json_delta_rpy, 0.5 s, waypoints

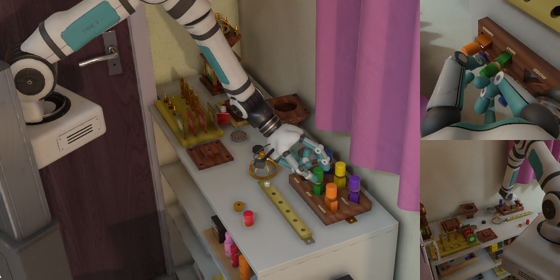R 515 -472 87, 17 -72 -67, 88 42 -23, 30, tips 0 -26 147, -22 7 87, -9 -14 111, -15 21 147, -39 -13 146. Base. Camera -594 -1286 1115, 57 61 -55, 69 -72 -8

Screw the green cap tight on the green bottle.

{"arm": {"position": {"x": -2.5, "y": -3.6, "z": 0.1}, "rotation": {"roll": 0.2, "pitch": -0.3, "yaw": 34.1}, "grip": 0.21, "thumb": {"thumb_x": 0.0, "thumb_y": -0.6, "thumb_z": -0.2}, "index": {"index_x": 1.4, "index_y": -0.8, "index_z": 6.2}, "middle": {"middle_x": -2.1, "middle_y": -2.3, "middle_z": -6.6}, "ring": {"ring_x": -0.1, "ring_y": 0.0, "ring_z": 0.0}, "little": {"little_x": 0.1, "little_y": 0.0, "little_z": -0.1}}}
